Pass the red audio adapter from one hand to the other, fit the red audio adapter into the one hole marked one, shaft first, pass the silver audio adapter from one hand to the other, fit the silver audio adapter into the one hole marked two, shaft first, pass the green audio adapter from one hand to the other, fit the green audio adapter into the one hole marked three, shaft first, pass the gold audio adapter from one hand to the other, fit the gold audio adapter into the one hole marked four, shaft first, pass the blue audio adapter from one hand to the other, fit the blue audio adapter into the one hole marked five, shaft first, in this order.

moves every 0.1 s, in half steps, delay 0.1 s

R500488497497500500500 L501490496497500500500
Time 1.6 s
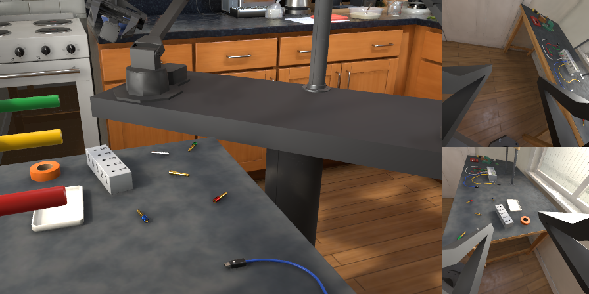C524 R434546519494539408411456487066 L654555419480553418404473506066

R502488494499498502500 L489484492498508496500
R505490486502492504500 L471476486497520490500
R510490480506488505500 L450466480495534484500
R511488476507484508496 L437458478494544478497
R513486472507482508500 L432456477494546478500
R513488470508480509495 L431456478492548477496
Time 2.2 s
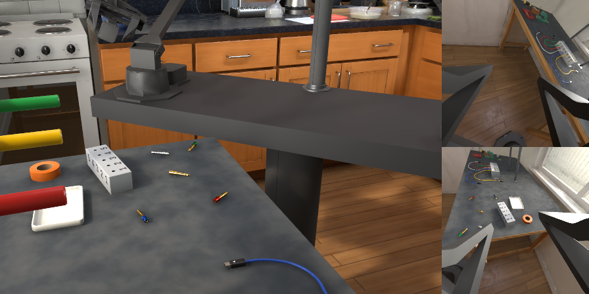C524 R435547518498543410412456481066 L648553417472555421404479519066

R513488470508480509500 L428458479492546477500
R514488468507480508500 L426460482491546476500
R514488468506478509500 L425460484490546477500
R516488469506478509497 L425462484488546476497
R516490469506478509500 L426462485488546476500
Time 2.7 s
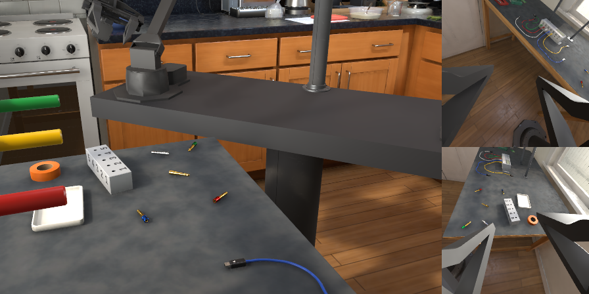C524 R437549513507551414418454466061 L634548415457559431413495549062

R514490468507478508500 L422464487488546476500
R514490468506478509500 L421466489487546478500
R514490468506478509497 L420468490485546476500
R514490468504478508500 L419472492485544476500
R514492468504476508500 L419472492484544475496
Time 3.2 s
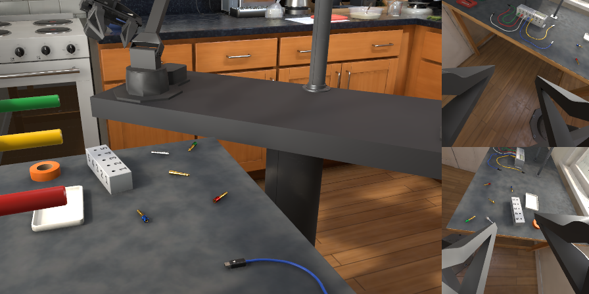C524 R440551508517557420427453451055 L619545413448563443433511574059

R514492468504476508500 L416474492482544477500
R514492468504476508497 L418476493482544477500
R515492466502476507500 L418480493482544477500
R514492465501476508500 L418482493481544476497
R514492465501476508500 L418484496480542477500
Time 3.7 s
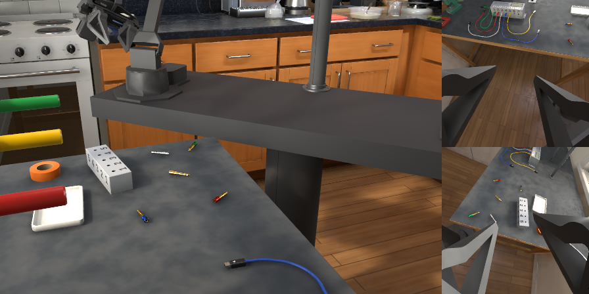C524 R442553503526563427438453437052 L604543412444569454461527588055

R515492466501476508497 L418486496478542476500
R515494466502476507500 L418490496478542476500
R515496466501476506500 L418492496478542476497
R514496465500476507500 L419496495478540476500
R514496465498476506497 L419498495475540476500
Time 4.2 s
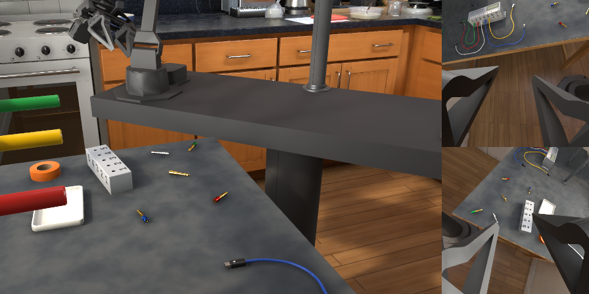C524 R445555498535568435451454426049 L589545412445574462493541591049

R515496464498476506500 L421502496475540476500
R516496465499474504500 L421504496475540476496
R516496465499474504500 L422506494475540476500
R516498465499474504497 L423510493475538476500
R514498465496474505500 L423514493474538475500
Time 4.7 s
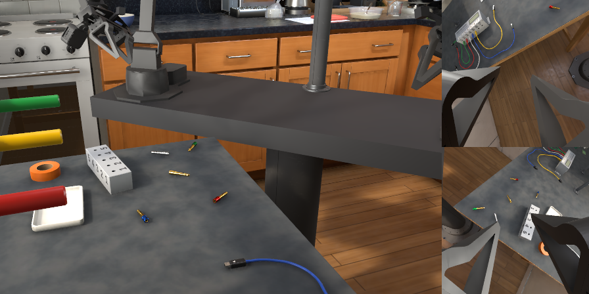C524 R447558493542571443465455418046 L575549412449579467526551582045

R514500465496474505500 L423518493474538475496
R514498465496476505500 L423520493474538475500
R516500465495476504497 L423520493474538475500
R516500465495474504500 L423522493472538477500
R516500465495474504500 L424524495472538477496
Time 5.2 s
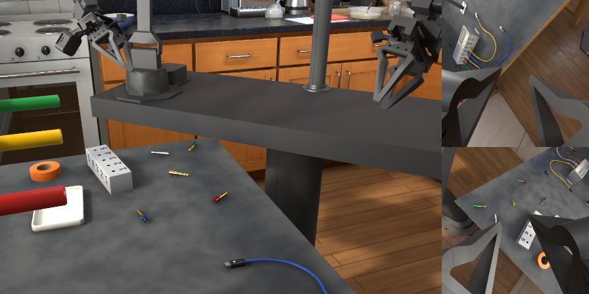C524 R450561488549572452481455413040 L561557411457584466555554564041

R515500464495474504500 L424528498472538477500
R516500465495474504497 L423528500472538477500
R516502465493474502500 L422530501472538477500
R516502465493474502500 L422532504472538477497
R516502465493474502500 L422532507472538477500
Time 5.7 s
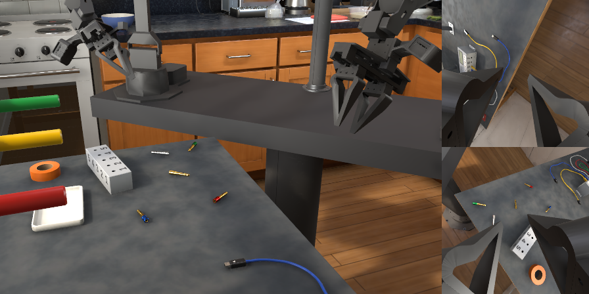C524 R452565482556573461497455411037 L548566410464586463578549538037

R518502463492474501497 L423532510473538480500
R518502463492474501500 L422532514473538480500
R516502465492474501500 L421530519473540480496
R516502465492474501500 L419530525473540480500
R516504465492474501497 L419528532472540481500
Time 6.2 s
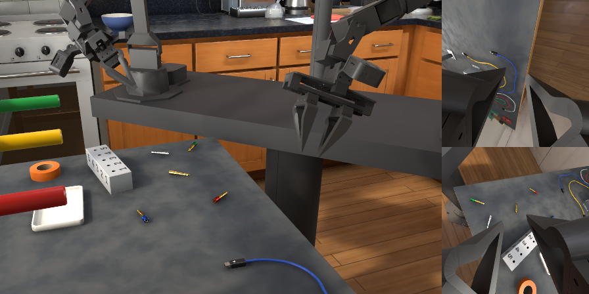C524 R455569477561573470513453412034 L535578412470585457592537509030

R516504465490474500500 L417528538473540482500
R516504465490476500500 L416528545472542484497
R515502464490476500500 L414528551472542484500
R515502464488476499497 L414528558471542486500
R515502464488474499500 L411526569472542487500
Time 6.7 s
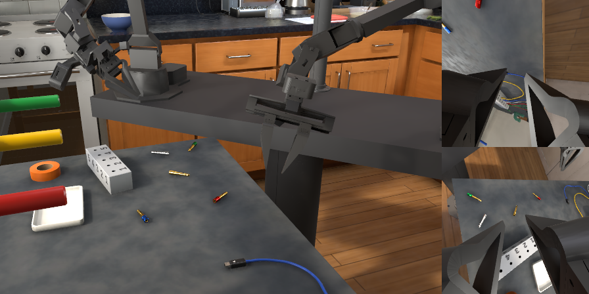C524 R458573472565573478527451417031 L521588420471583452595521479027

R515502466488476499500 L413524577472544487497
R515500466488478499500 L417520581476542489500
R514498471488480499500 L425514577476538492500
R511494476490484500500 L443502560482528497500
L461490536
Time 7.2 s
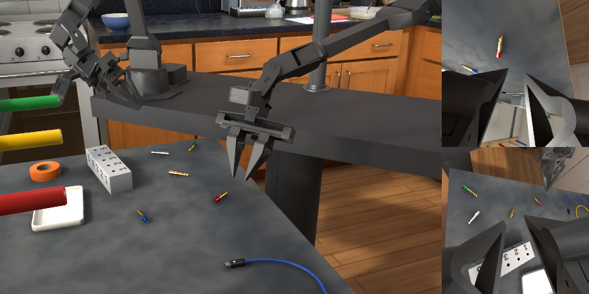C524 R460577467569571486539448424028 L507598434467578447587504451024

hold
hold
R504482491493498500500 L485474496
L482486491498500509500
L477498488502498511500
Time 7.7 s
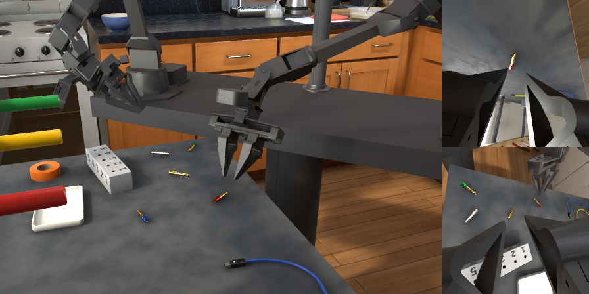C524 R460578466569571488541447426028 L504601439465577447584500445024

L472508484502498514500
R504482491 L472512481
L474506481
L479500484500498510500
L482490487
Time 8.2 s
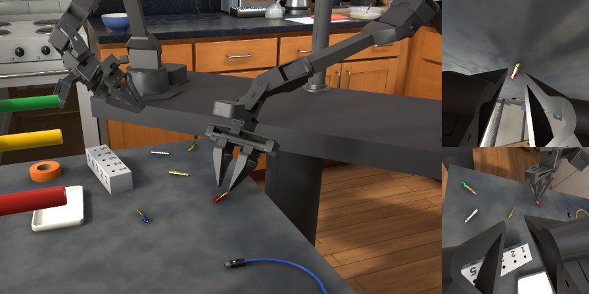C524 R460578466569571488542447426028 L501607438463577448584504445024

L486484489
hold
hold
L488478489498498506500
L488478489498498506476
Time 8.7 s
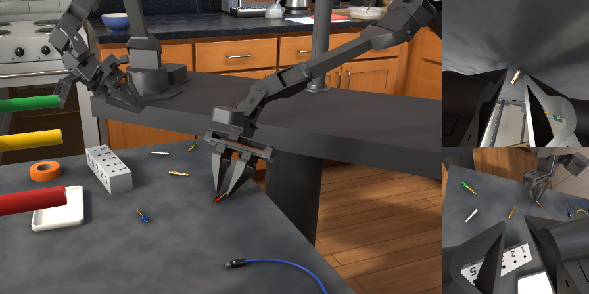C524 R460578466569571488542447426028 L500609437462576448584505445024

hold
hold
hold
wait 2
L490444500500500507500
L490412507498502509500
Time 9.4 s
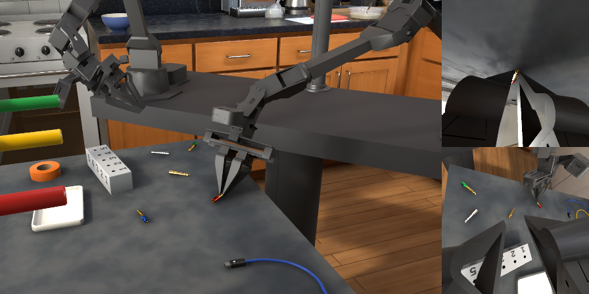C524 R460578466569571488542447426028 L500609437462576447584504446005

L482384517497506510500
L468366526494514515500
L452388544490526513500
L440416557489536512500
L428426566486540512500
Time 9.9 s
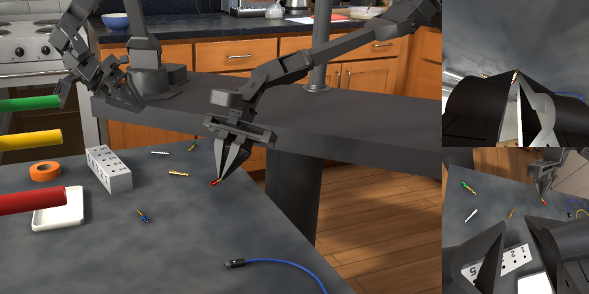C524 R460578466569571488542447426028 L499600439459575448581503441005

L421422569485542514500
L421422569484544515500
L423428570482544514500
L424430568481542516500
L426430569480542517500
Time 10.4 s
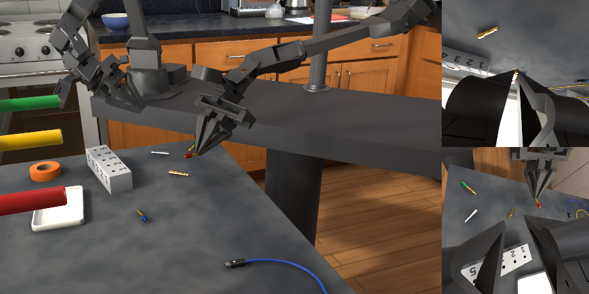C524 R460578466569571488542447426028 L487592451443569455561499421005

L426428572480542517500
L427426570478540519500
L431426566478536519500
L440432557481530518500
L456442542488520516500
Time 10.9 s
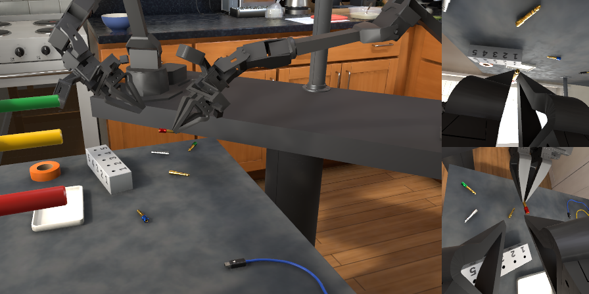C524 R460578466569571488542447426028 L474584463428559464538490408005

L472452527493512512500
hold
hold
R515490486494498498500
R527496480492496497500
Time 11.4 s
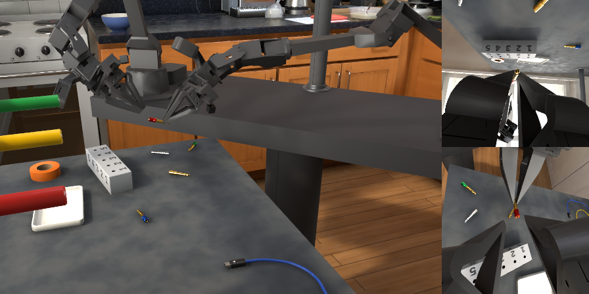C524 R460578466569571488542447426028 L470582468423555467531486406005

R537502478492496494500
R537504478
R530502483494498495500
R523502490497498498500
hold
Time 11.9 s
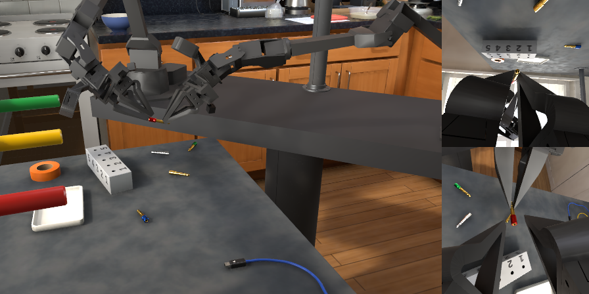C524 R465581464571569488541446427028 L470582468423555467531486406005

hold
R506486492
R505486494494500498472
hold
R505486494
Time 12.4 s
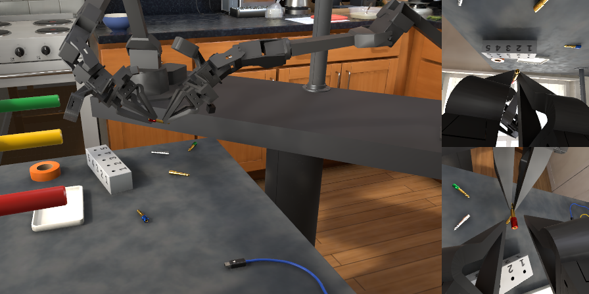C524 R466583464571569489541446427014 L470582468423555467531486406005

R505486494496500499500
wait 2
L492454504498502509515
L493448500500500510500
L494446498
R502484494 L496442499
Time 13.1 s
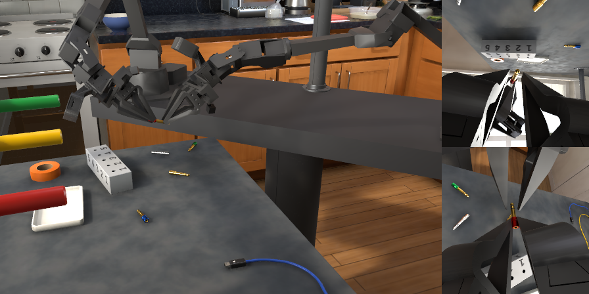C524 R466583464571569489542445427008 L470582467423555467531486406020

R484480488494500501500 L511428508
R466472482494500505500 L532414517
R459460474485498516500 L560404523504498508500
R461454468477498528500 L582408524506496505500
R473460472472494537500 L607430510510490500500
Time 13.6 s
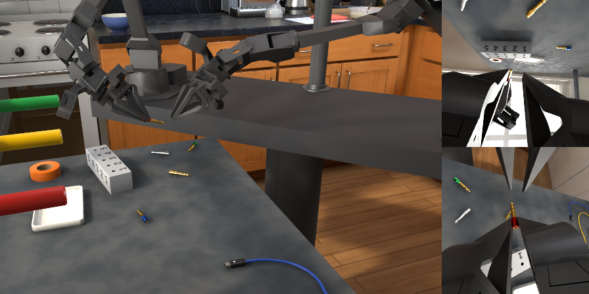C524 R462582463568572489545446428008 L476579468424556466533487406020

R482460477469492542500 L625454493512484494500
R490460477466490545500 L635466483515478494500
R490462477466488545500 L638472483515478494500
R488468479469488544500 L638474483514476495500
R487468480469488544500 L636478482514476495503
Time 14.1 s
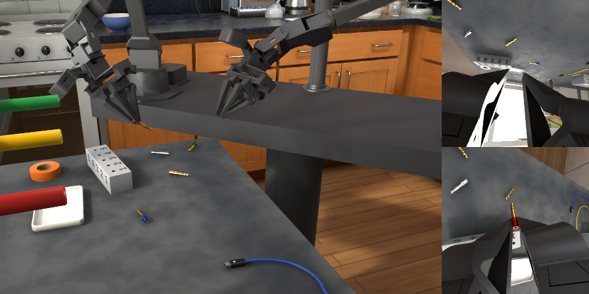C524 R458582459546586480563452440008 L502579467434566463544493410020

R487468480469486544500 L636480482514476498500
R488466479468486543500 L638484483513476500500
R488466479469484542500 L640486480512476501500
R487466478469482542500 L638490479512476501500
R487466478469482542500 L638492479510474503500
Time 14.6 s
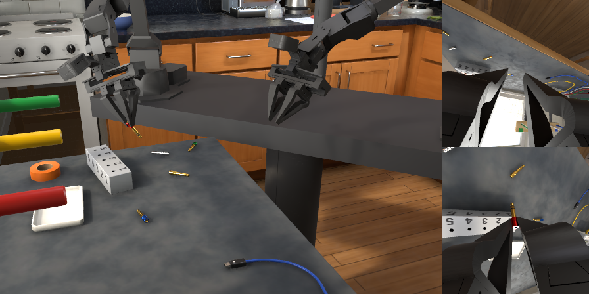C524 R455582456522592469582465454008 L530582465445573460558499418023

R487466478469480542500 L634492478509474504500
R488464479468478539500 L617492480508478506500
R491464478468476539500 L595490483506482505500
R490464477468474539500 L562488487
R491466478470474537500
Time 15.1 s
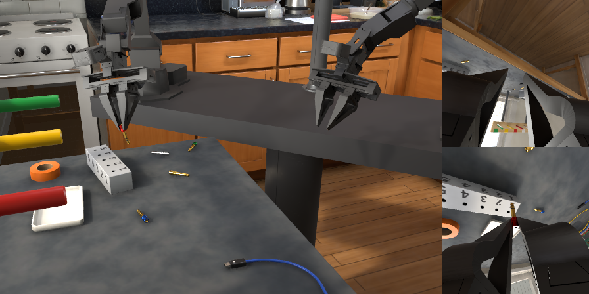C524 R452582452502590456594484471008 L554584462452576457570503428023

R493482480475474534500 L512484494501496506500
R495500484478476529500
R497512488484482521500
R502520491
R505518494494494505500
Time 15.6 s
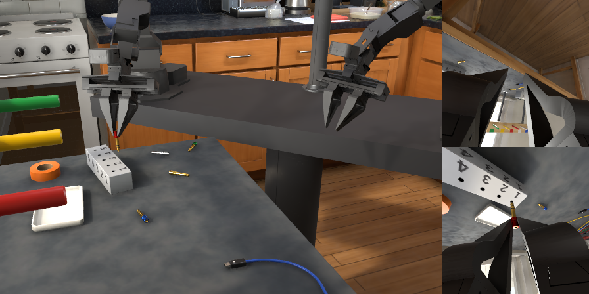C524 R450585450492583446599501486008 L556584462452576456571504430023

hold
R505496496
hold
R504490495
R498488483
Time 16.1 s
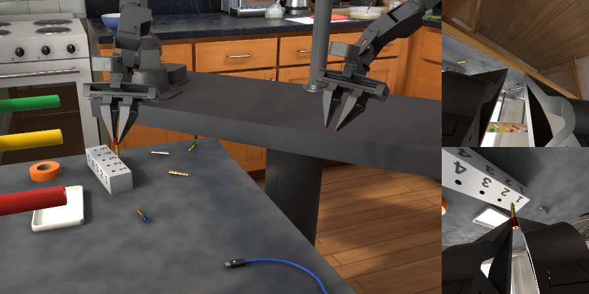C524 R450588449491583445599502488008 L556584462452576456571504430023

R490488470497502500500
R488488459
R485486454
R488490459
R491492466
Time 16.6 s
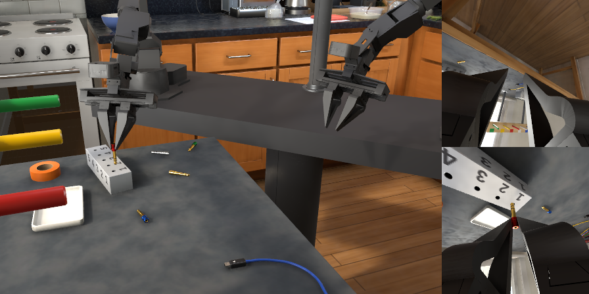C524 R449590446491584446599503487008 L556584462453576456571504430023

R495498476
R498504486496500499500
R497506490
R499510494497500500500
R498512496
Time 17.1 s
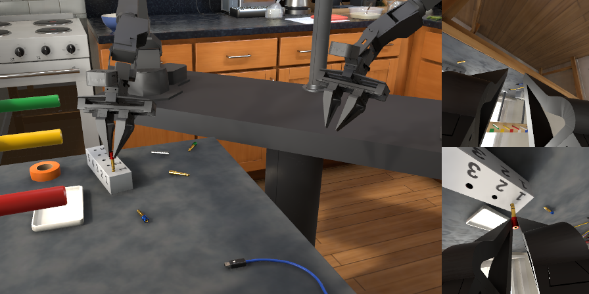C524 R448593443491583446599503488008 L557584462453576456571504430023

R500510497
hold
R500500497
hold
hold
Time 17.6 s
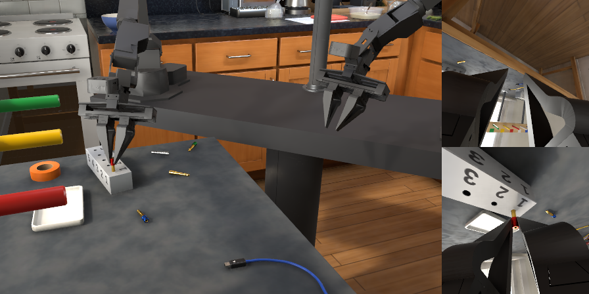C524 R448596443491583446599503488008 L557584462453576456571504430023

R498498499
R498504499
R497510500
R497516500
R497518500
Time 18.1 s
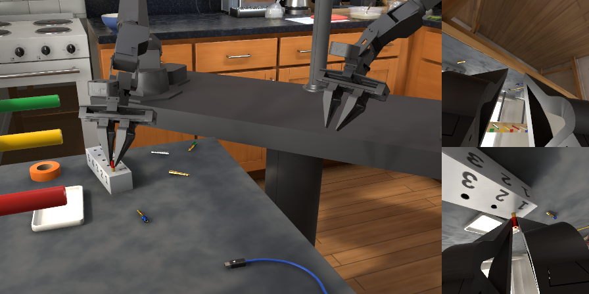C524 R448598443491583445599503488008 L557584462453576456571504430023

R499518502
R499512502
hold
hold
R501490496497500500512
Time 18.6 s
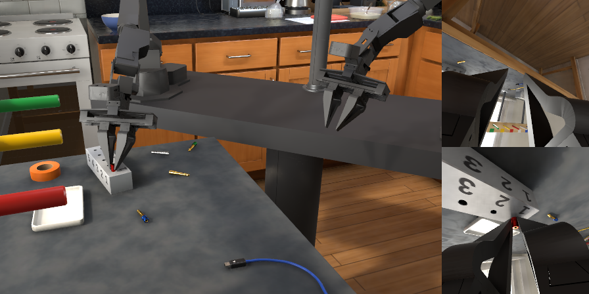C524 R448599443491583444599503488008 L557584462453576456571504430023

R502474491493500500500
R504470491
R509466492
R510444500493498500500
R511422508494496501500
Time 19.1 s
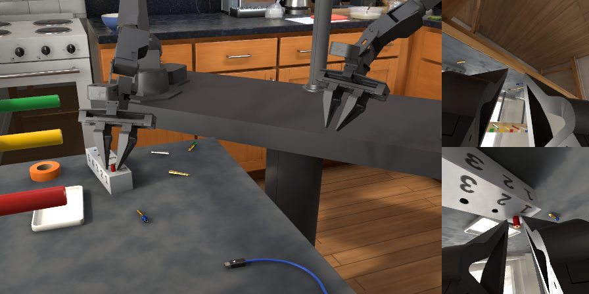C524 R448599443490583444599503487020 L557584462453576456571504430023

R510406517496490502500
R508406526499484504500
R508424533502474507500
R508442539507466508500
R509456544508462509500
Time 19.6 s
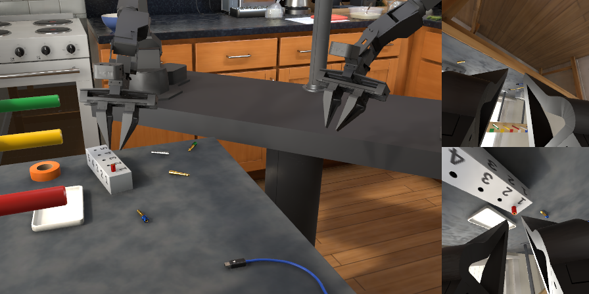C524 R450590448493584447600507499020 L557584462453576456571504430023

R508464546510460507500
R509468544508458506500
R511470546508456503503
R511472546506456502500
R512476547504456501500
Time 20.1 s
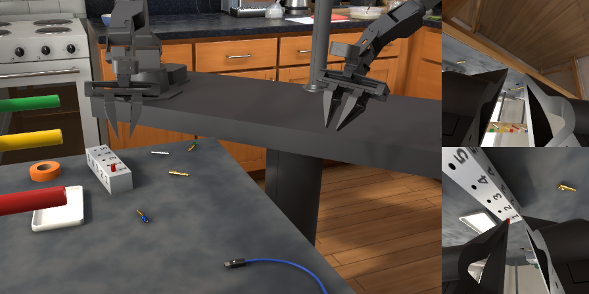C524 R452589458504590456594512531023 L557584462453576456571504430023

R514480545503454500500
R514482545502454497500
R514486545502454494500
R512490547500454493500
R512494547499454492500
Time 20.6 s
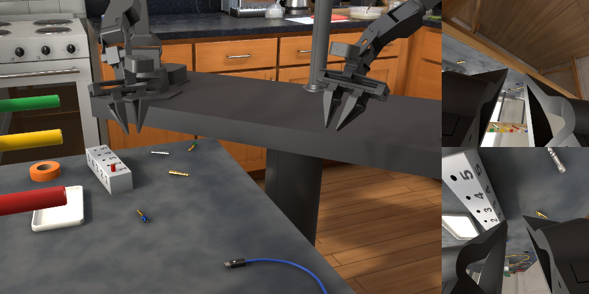C524 R455591468518592465578509562023 L557584462453576456571504430023

R515498546498454489500
R516508549500456487500
R516518552499456484500
R516520552498456483500
R516520552494458481500
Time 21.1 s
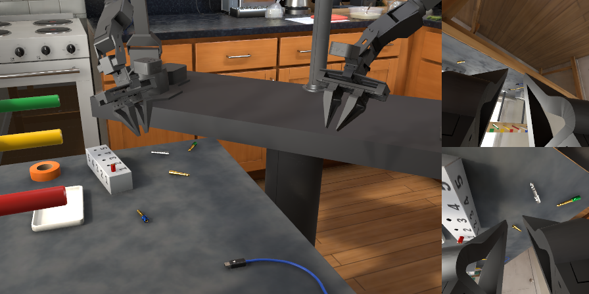C524 R459595479534591476552503586023 L557584462453576456571504430023

R516520549493462480500
R513518542493470480500
R510512527496482485500
R505504514
hold
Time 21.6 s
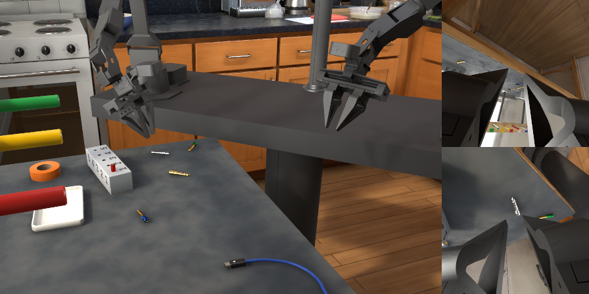C524 R461600487549585483530502595023 L557584462453576456571504430023

hold
R508512499498498499500
R517528498
R524542498
R530546497
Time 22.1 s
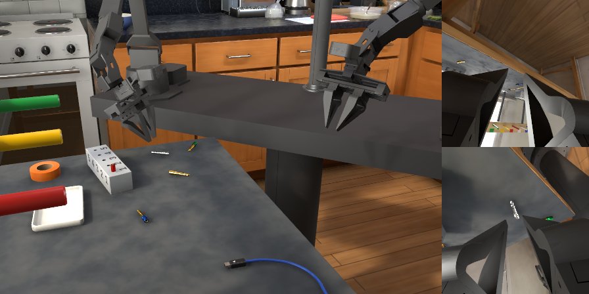C524 R462603488550585483529501596023 L557584462453576456571504430023

R524540498498498499500
R517532498
R511522498
R507514498
R507508498
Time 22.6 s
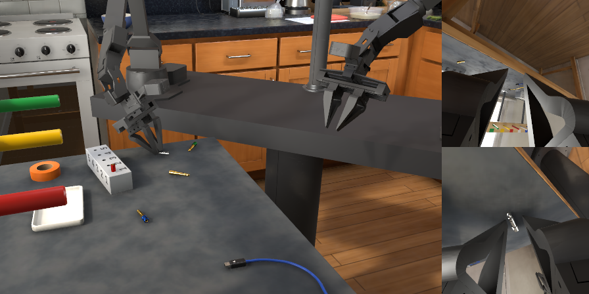C524 R466610487551585484529501596023 L557584462453576456571504430023

R508508499499498502476
hold
hold
R506508499
hold
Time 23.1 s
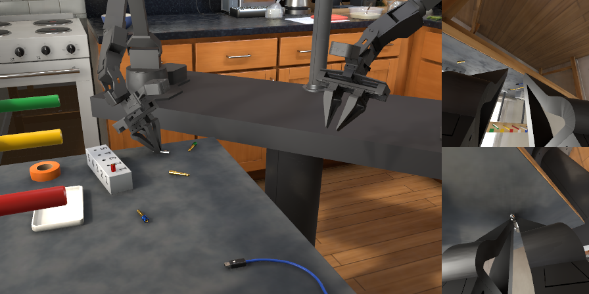C524 R466610487551584483529502596006 L557584462453576456571504430023

hold
R499472492496500502500
R495440484494504501500
R498424476499508502500
R508418463502514504500
R517440458511520508500
R526462455519524512500
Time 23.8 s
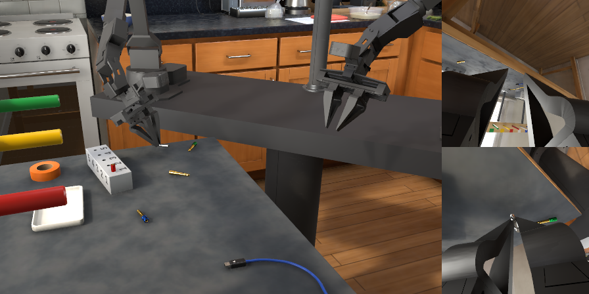C524 R465605486550585484534498594006 L557584462453576456571504430023

R529470452520526513500
R527476448519530514500
R525476446516534515500
R525474446514536518500
R527476448511538518500
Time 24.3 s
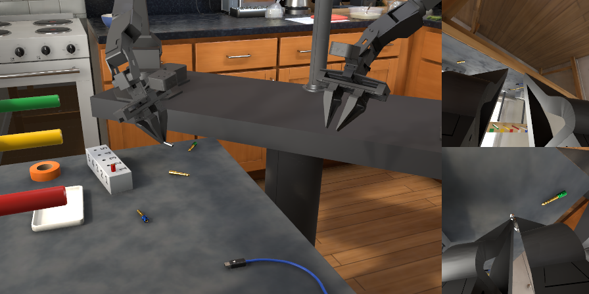C524 R470601479539591490555486583006 L557584462453576456571504430023

R526476449508538519500
R526476449506538519500
R524476448504540518500
R524478448501540518500
R523478450498540519500
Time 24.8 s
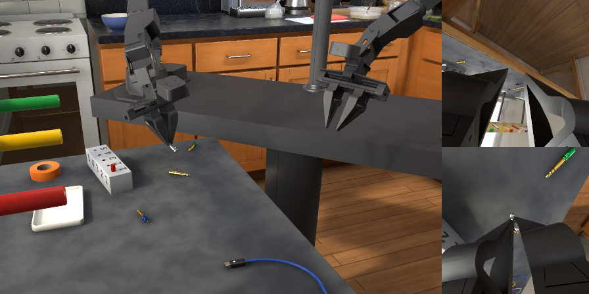C524 R474599471524597491578487561006 L557584462453576456571504430023

R524480451495540516500
R524480451492542517500
R524480451491542516500
R523480452491542516500
R523480452489542514500
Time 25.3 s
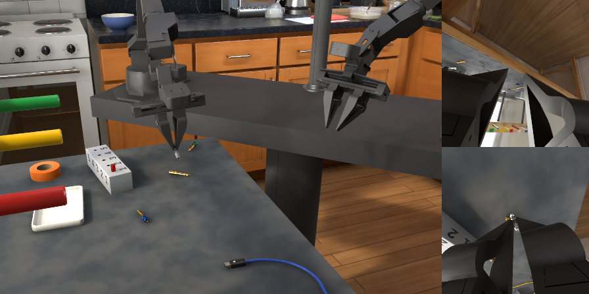C524 R477599464508599487594497534006 L557584462453576456571504430023

R523480452485544514500
R525482454483544512500
R525482454480542513500
R525484456479542512500
R522484457477540510500
